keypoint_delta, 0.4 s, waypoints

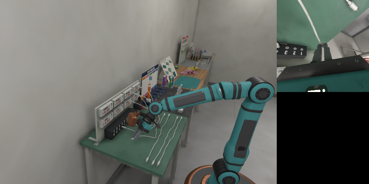R 12 696 924, -53 83 -17, 31 0 -95, 9. Base. Camera 795, 2 39 92, 100 -5 0

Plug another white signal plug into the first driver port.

R463506527492490549470490564 B500500500
